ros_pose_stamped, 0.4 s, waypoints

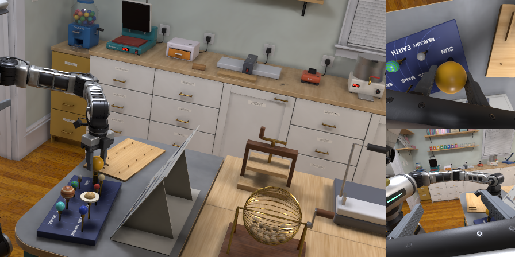R 372 -97 1257, -26 96 -7, 95 27 13, 110. L 513 224 985, 0 0 -100, 7 100 0, 51. Camera 1536 -968 1826, -45 81 -39, 84 53 13
right_pose: {position: {x: 0.3722, y: -0.0968, z: 1.2574}, orientation: {x: -0.406, y: -0.608, z: -0.449, w: 0.513}}
right_gripper: {position: 0.1100}
left_pose: {position: {x: 0.5130, y: 0.2244, z: 0.9853}, orientation: {x: 0.035, y: 0.999, z: 0.001, w: 0.001}}
left_gripper: {position: 0.0512}

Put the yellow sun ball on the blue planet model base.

right_pose: {position: {x: 0.3725, y: -0.0968, z: 1.2567}, orientation: {x: -0.406, y: -0.608, z: -0.449, w: 0.514}}
left_pose: {position: {x: 0.5127, y: 0.2241, z: 0.9843}, orientation: {x: 0.221, y: 0.975, z: -0.001, w: -0.002}}
left_gripper: {position: 0.0662}
